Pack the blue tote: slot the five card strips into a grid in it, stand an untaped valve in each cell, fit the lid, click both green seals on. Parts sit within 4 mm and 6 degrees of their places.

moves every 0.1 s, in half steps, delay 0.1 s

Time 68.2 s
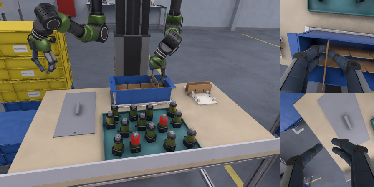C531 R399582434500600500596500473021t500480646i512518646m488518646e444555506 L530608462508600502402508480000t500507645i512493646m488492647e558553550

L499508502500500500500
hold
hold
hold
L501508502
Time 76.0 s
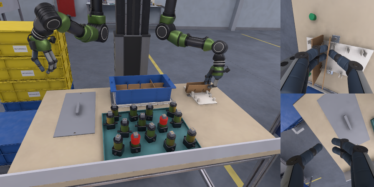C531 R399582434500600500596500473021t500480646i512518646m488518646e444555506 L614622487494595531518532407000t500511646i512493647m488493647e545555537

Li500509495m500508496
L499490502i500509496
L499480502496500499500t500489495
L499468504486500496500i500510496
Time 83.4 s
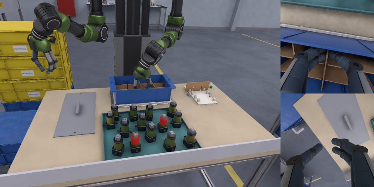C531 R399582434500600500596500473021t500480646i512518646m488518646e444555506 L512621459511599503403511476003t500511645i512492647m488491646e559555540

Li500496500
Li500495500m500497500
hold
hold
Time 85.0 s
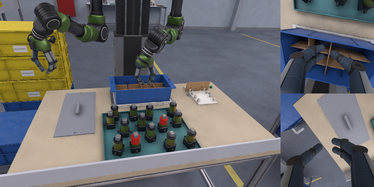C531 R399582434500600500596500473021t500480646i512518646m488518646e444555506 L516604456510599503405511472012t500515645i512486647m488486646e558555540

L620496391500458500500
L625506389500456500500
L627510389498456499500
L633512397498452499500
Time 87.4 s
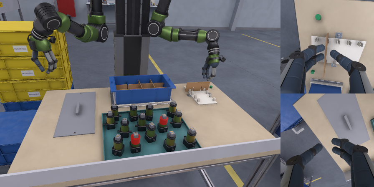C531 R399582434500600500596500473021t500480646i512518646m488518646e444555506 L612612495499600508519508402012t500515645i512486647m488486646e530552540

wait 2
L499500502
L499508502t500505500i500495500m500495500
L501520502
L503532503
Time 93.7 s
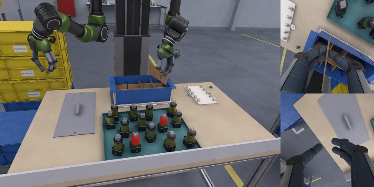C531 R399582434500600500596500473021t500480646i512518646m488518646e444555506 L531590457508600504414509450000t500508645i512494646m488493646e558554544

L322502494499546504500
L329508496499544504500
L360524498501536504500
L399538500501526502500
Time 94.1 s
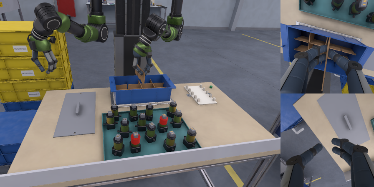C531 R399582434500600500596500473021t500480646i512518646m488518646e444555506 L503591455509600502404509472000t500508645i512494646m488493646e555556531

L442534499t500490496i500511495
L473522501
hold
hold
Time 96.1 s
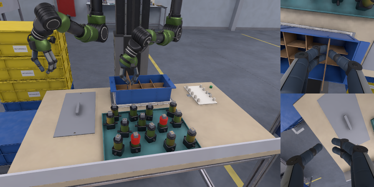C531 R399582434500600500596500473021t500480646i512518646m488518646e444555506 L493606455508600501403508478000t500509645i512494646m488493646e554556530

L501514502
L501514502
L501516502
L501518502
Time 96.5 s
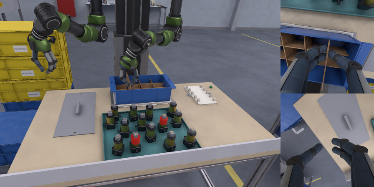C531 R399582434500600500596500473021t500480646i512518646m488518646e444555506 L494608455508600501403508478000t500509645i512494646m488493646e554556530

hold
hold
hold
hold
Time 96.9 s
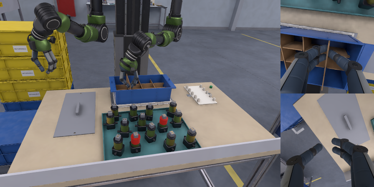C531 R399582434500600500596500473021t500480646i512518646m488518646e444555506 L494610455508600501403508478000t500509645i512494646m488493646e555556530

L501510502
L501520502
L501532502
L501540502
L501544502
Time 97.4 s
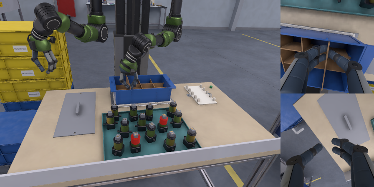C531 R399582434500600500596500473021t500480646i512518646m488518646e444555506 L494613455508600501403508478000t500509645i512494646m488493646e555556530

L501542502
L499534502
L499524502
L499514502
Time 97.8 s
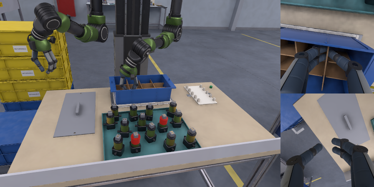C531 R399582434500600500596500473021t500480646i512518646m488518646e444555506 L494619455509600501403509478000t500509645i512494646m488493646e554556530

L501508502
hold
hold
hold
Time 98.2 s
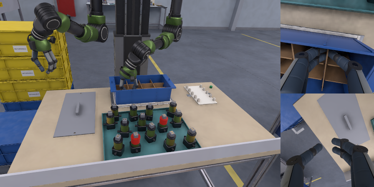C531 R399582434500600500596500473021t500480646i512518646m488518646e444555506 L493621455508600501403508478000t500509645i512494646m488493646e554556530

hold
Lt500495498i500505498m500505498
Lt500500501i500501500m500501500
Lt500502500i500498500m500498500
Lt500503500i500497500m500497500
Lt500503499i500496499m500496499
Lt500504500i500496500m500496500
Li500495500
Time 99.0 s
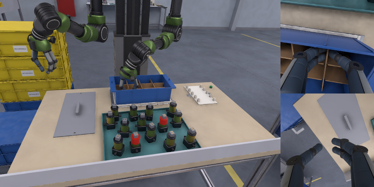C531 R399582434500600500596500473021t500480646i512518646m488518646e444555506 L493621455508600501403508478005t500512645i512491646m488490646e554556530

hold
Lm500498500
hold
hold
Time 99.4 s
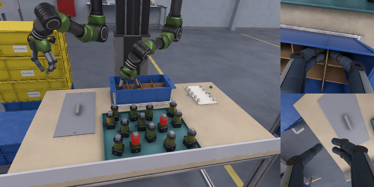C531 R399582434500600500596500473021t500480646i512518646m488518646e444555506 L493621455508600501403508478011t500515645i512486646m488487646e554556530

Lm500499501
hold
L501486502
L501462502
L503428495500504500500
L507394481501512498500
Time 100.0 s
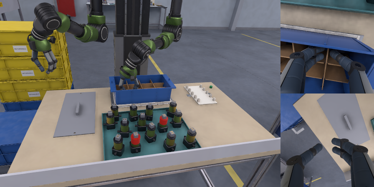C531 R399582434500600500596500473021t500480646i512518646m488518646e444555506 L494618456508600501403508478012t500515645i512486647m488486647e555556530

L515392452501530496500
L526422418502552494500
L536462388500572492500
L541492370500584492500
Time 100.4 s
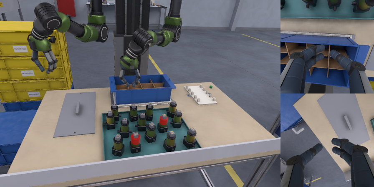C531 R399582434500600500596500473021t500480646i512518646m488518646e444555506 L496604447510599500401510495012t500515645i512486647m488486647e549555521

L543506364498588491500
L543512362498588493500
L543514364496588493500
L542514366496588493500
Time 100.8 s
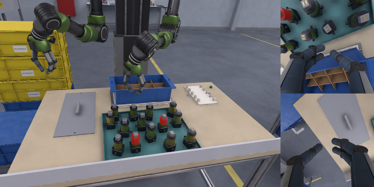C531 R399582434500600500596500473021t500480646i512518646m488518646e444555506 L503605425513599493410515541012t500515645i512486647m488486647e543550499

L538512380495580495500
L533510401495568497500
L524506432497548497500
L514502462496528499500
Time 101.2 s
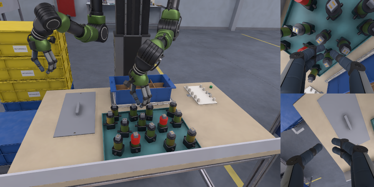C531 R399582434500600500596500473021t500480646i512518646m488518646e444555506 L508607408512598486433518571012t500515645i512486647m488486647e540543485

hold
L502498499498504499500
hold
hold
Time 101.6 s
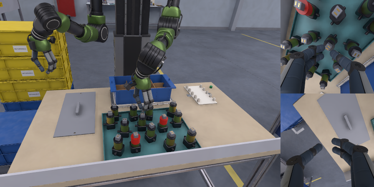C531 R399582434500600500596500473021t500480646i512518646m488518646e445555506 L509607403511598484442520579012t500515645i512486647m488486647e539540480

L500500500502490501500t500504500i500496500m500496500
L501500498505476503500t500507500i500493500m500494500
L501498496509458506500i500494500
L501498496511444511500
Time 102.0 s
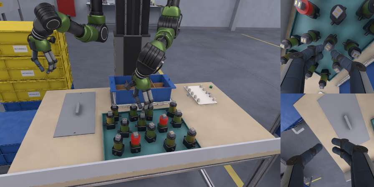C531 R399582434500600500596500473021t500480646i512518646m488518646e444555506 L509607402511598485439519577018t500518645i512483646m488483647e539539480

L501498496513434514500
L501498496512430516500
L501496496509438513500
L501498498508452510500
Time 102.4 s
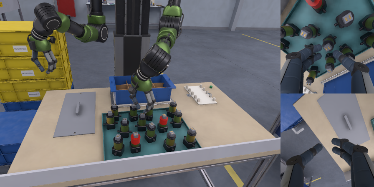C531 R399582434500600500596500473021t500480646i512518646m488518646e444555506 L509607401508600496414509549025t500522645i512480647m488480647e542539478

L500498500504470507500
hold
hold
hold
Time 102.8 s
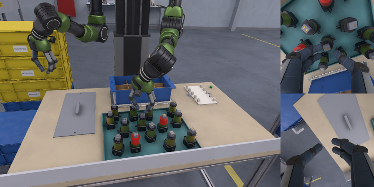C531 R399582434500600500596500473021t500480646i512518646m488518646e444555506 L509607401504600500406504535025t500522645i512480647m488480647e543539479

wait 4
L503498503
hold
hold
hold
L501508502
L501520502
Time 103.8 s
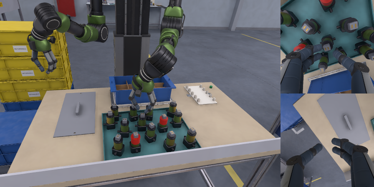C531 R399582434500600500596500473021t500480646i512518646m488518646e444555506 L509607401504600500406504534025t500522645i512480647m488480647e543540479

L499532502
L499534502
L501532502
L501526502
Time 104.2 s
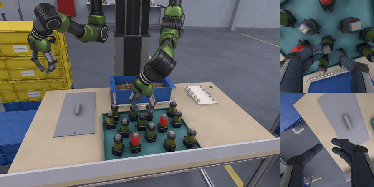C531 R399582434500600500596500473021t500480646i512518646m488518646e444555506 L509611401504600500406504534025t500522645i512480647m488480647e542539478

L501518502
L501508502
hold
hold
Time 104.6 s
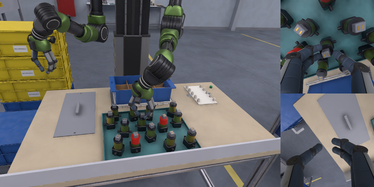C531 R399582434500600500596500473021t500480646i512518646m488518646e444555506 L509615401504600500406504534025t500522645i512480647m488480647e542538477

Lt500496500i500504500m500505500
Lt500495500i500505500m500506500
Lt500495500i500505500m500506500
Lt500495500i500505500m500506500
Lt500495500i500505500m500506499
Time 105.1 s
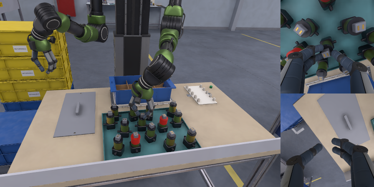C531 R399582434500600500596500473021t500480646i512518646m488518646e444555506 L509615401504600500406504534015t500517645i512484647m488485647e542538477

Lt500499500i500505500m500501499
Lt500501500i500505500
Li500505500
Li500505500
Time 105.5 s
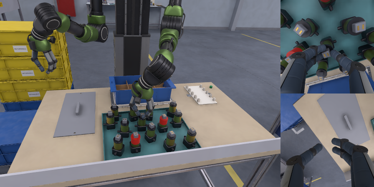C531 R399582434500600500596500473021t500480646i512518646m488518646e444555506 L509615401504600500406504534012t500516646i512489647m488485647e542538477

Li500505500
Lt500493497i500504498m500505498
Lt500487495i500507496m500510497
L501494504t500487494m500510496
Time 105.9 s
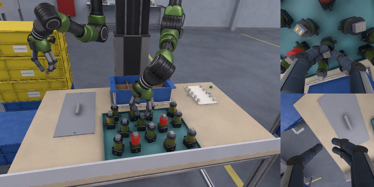C531 R399582434500600500596500473021t500480646i512518646m488518646e444555506 L509615401504600500406504534008t500515645i512495646m488486646e542538477

L501474502t500489496m500511496
L501446504m500512495
L500406506m500513495
L499376518498498499500t500490496
